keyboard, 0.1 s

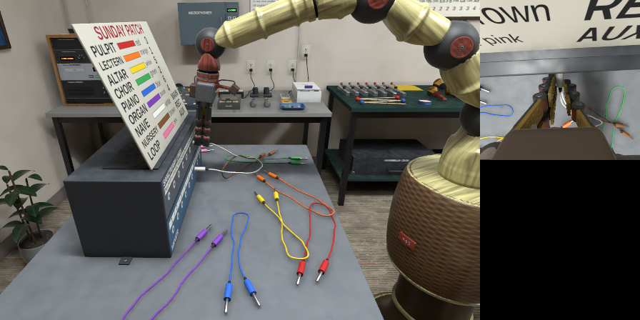R -119 338 888, -14 99 1, 4 -1 100, 13. Base. Camera 494, 0 42 91, 100 1 0

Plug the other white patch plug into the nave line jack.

> d2 f1 x13
